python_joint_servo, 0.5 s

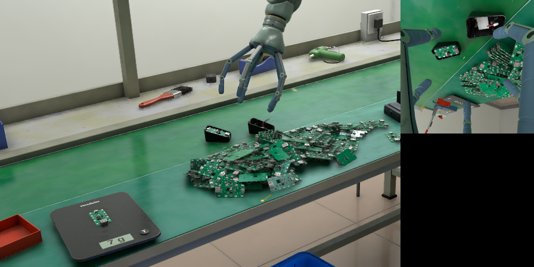R joints -24 25 15 3 25 32 -156, 629 222 106, -6 53 -85, -89 37 29, 137, tips 0 -75 192, 71 -23 191, 44 60 191, -44 60 191, -71 -23 192. Torso joints 56. Camera -466 1131 549, 77 -53 -35, -58 -81 -8
arm.servo_j([-0.420, 0.442, 0.254, 0.053, 0.432, 0.558, -2.724])
arm.gripper.move(0.137)
arm.move_thumb(0.000, -0.075, 0.192)
arm.move_index(0.071, -0.023, 0.191)
arm.move_middle(0.044, 0.060, 0.191)
arm.move_ring(-0.044, 0.060, 0.191)
arm.move_little(-0.071, -0.023, 0.192)
torso.move(0.056)

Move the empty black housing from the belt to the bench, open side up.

arm.servo_j([-0.159, 0.519, 0.156, -0.023, 0.674, 0.643, -2.827])
arm.move_middle(0.044, 0.061, 0.191)
arm.move_ring(-0.044, 0.061, 0.191)
